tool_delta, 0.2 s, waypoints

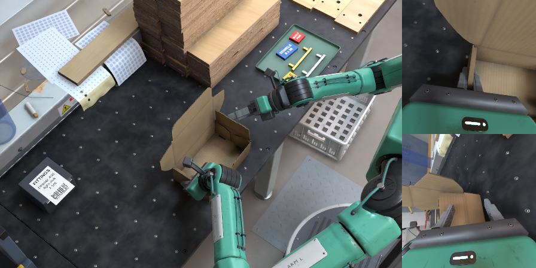R 88 1357 941, -86 51 -5, 41 73 55, 73. L -68 1418 743, -52 77 37, 59 1 81, 9. Base. Camera 2308, -2 84 54, 100 2 0

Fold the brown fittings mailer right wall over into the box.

R488487515502499502484 L500500501500501500491 B500500500
